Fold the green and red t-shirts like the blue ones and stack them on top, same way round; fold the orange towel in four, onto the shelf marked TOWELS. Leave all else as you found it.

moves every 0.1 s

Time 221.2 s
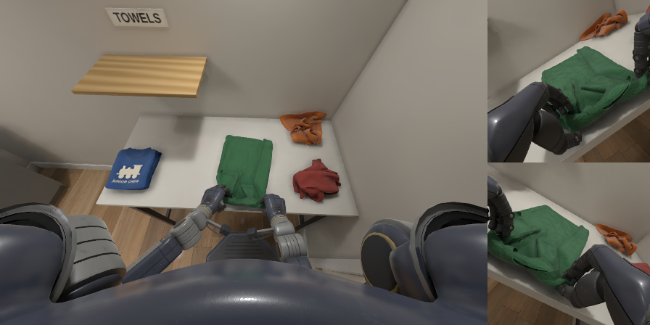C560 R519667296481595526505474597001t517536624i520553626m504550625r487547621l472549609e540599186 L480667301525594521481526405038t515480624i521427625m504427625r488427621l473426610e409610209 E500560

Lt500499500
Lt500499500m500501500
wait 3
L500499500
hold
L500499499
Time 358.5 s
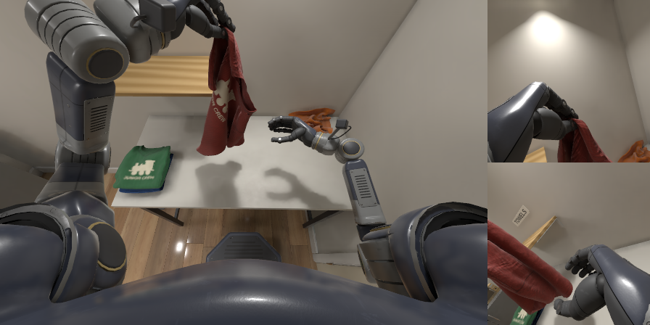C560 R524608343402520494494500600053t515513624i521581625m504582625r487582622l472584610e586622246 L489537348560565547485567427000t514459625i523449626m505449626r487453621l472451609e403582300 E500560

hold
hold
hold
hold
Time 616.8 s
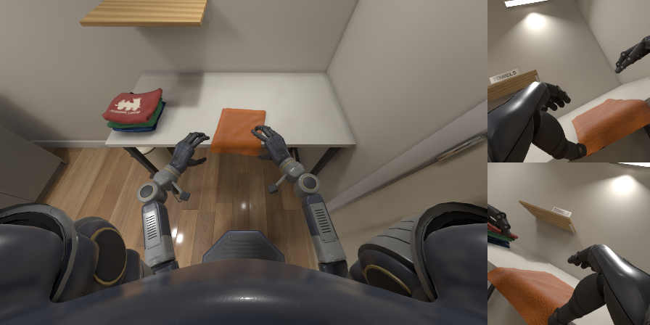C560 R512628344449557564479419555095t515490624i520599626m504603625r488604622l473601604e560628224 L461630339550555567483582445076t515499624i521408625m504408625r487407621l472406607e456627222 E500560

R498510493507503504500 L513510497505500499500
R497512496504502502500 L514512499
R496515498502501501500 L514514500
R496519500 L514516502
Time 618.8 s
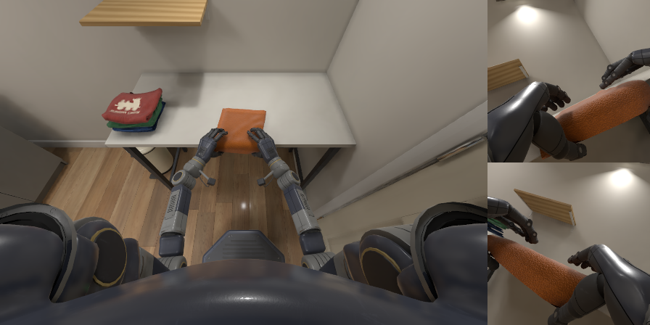C560 R508649361448552568483416551095t515490624i520599626m504603625r488604622l473601604e552631240 L475646360550553569483584448076t515499624i521408625m504408625r487407621l472406607e448631237 E500560

R500491497 L500494497
R500489495 L500493495
R500488495 L500492494
R499489495 L500492495
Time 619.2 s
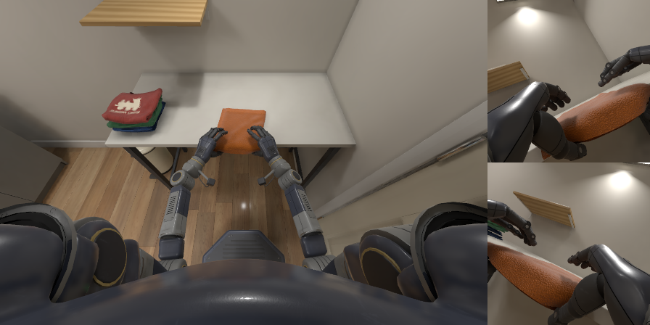C560 R508645360449552568483416551095t515490624i520599626m504603625r488604622l473601604e553631239 L475644359550553569483584448076t515499624i521408625m504408625r487407621l472406607e449631236 E500560

R500491495 L500493495
R500491493 L500494496
R500491493 L500494496
R500492493 L500494496
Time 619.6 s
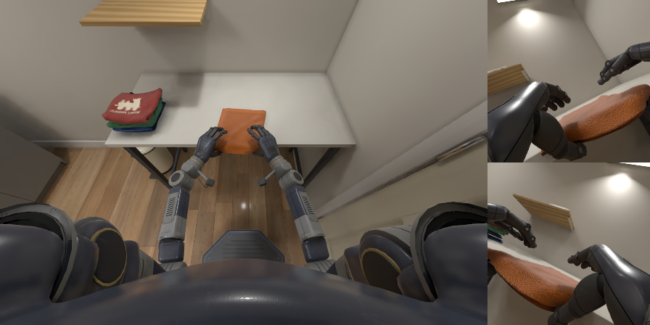C560 R508641358449552568483416551095t515490624i520599626m504603625r488604622l473601604e553631236 L475641357550553569484584448076t515499624i521408625m504408625r487407621l472406607e449631234 E500560

R500493493 L500494496
R500492493 L500494496
R500492494 L500495497
R500493495 L500496497
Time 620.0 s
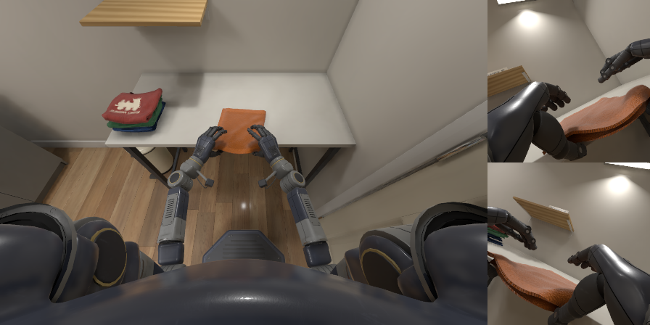C560 R508638355449552568483416551095t515490624i520599626m504603625r488604622l473601604e553630233 L475639356550553569484584448076t515499624i521408625m504408625r487407621l472406607e450630233 E500560

R500494495 L500497498
R500495496 L500497498
hold
R500499499
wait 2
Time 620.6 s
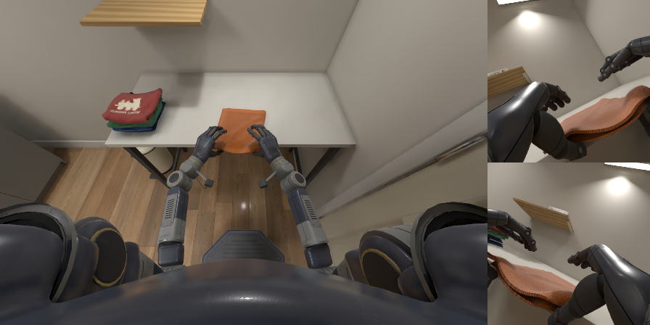C560 R508636354449552568483416551095t515490624i520599626m504603625r488604622l473601604e554630232 L475638355550553569484584448076t515499624i521408625m504408625r487407621l472406607e450630232 E500560

R500501498t500507500i501501499m500494500r500496500l500495502 L500501498t500495500i500506500m500505500r500505500l500504502
R501502497 L499502497
R501503497t500506500i500501499m500494500r500496500l500495502 L499502497t500495500i500506500m500505500r500505500
R501502498t500506500m500494500r500495500l499494502 L499502498t500495500i500506500m500505500r500505500l500506501
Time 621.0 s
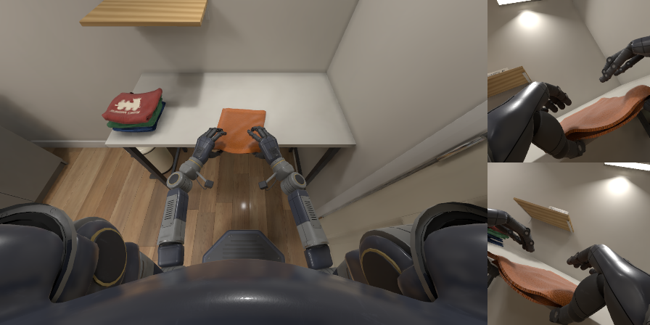C560 R508637353449552568483416551083t515497624i521595627m504597625r488600622l473592608e554630231 L475639355550553569483584448065t515494624i521414625m504413625r487412621l472410609e450630232 E500560

R500502498t500507500i500504498m500494500l499494501 L500502498t500495500i500506500m500505500r500505500
R500502497t500507500i500506498m500494500r500495500l499495501 L500502498t500495500i500505500m500505500r500505500l500505500
R500502497t500506500i501509497m500495500r500495500l499499499 L500503497t500495500i500505500m500505500r500505500l500503500
R501502498t500506500m500495500r500495500l499502499 L499502497t500496500i500505500m500505500r500505500l500503500
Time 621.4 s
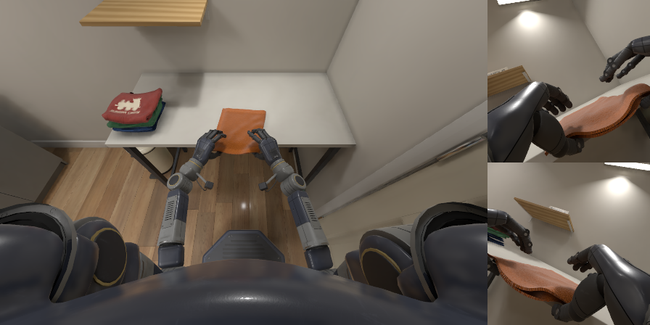C560 R508639353449552568483416551073t515505624i521598627m504589625r488593622l473582611e554630230 L475640354550553569483584448053t515488624i521421625m504420625r487419621l472417609e451630231 E500560

R501502498t500506500m500495500r500495500l499503498 L499502498t500496500i500505500m500505500r500505500l500504500
R501502498t500506500m500495500r500495500l499504498 L499502498t500496500i500505500m500505500r500505500
R500502498t500505500m500495500r500495500l499505498 L500502498t500496500i500505500m500505500r500505500l500503500
R500502498t500505500m500495500r499495500l499508498 L500501498t500496500i500504500m500505500r500505500l500504500
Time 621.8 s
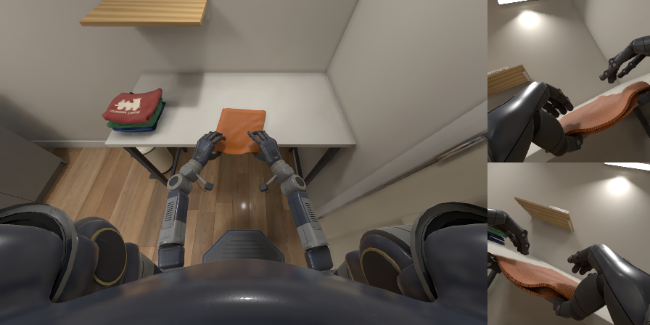C560 R508640352448552568483416551064t515512624i521600626m504583625r488587622l473583611e554630230 L475641353550553569484584448042t515484624i521427625m504426625r487425621l472421610e451630231 E500560

R501502498t500504500m500495500r499495500 L500501498t500496500i500504500m500505500r500505500
R501502498t500504500i500504499m500495500r500495500 L499501497t500496500i500504500m500505500r500505500l500504500
R501502498t500503500m500495500r500495500 L499501497t500496500i500504500m500505500r500505500l500504500
R500501498t500503500m500495500r500495500 L500501498t500496500i500504500m500505500r500505500l500504500
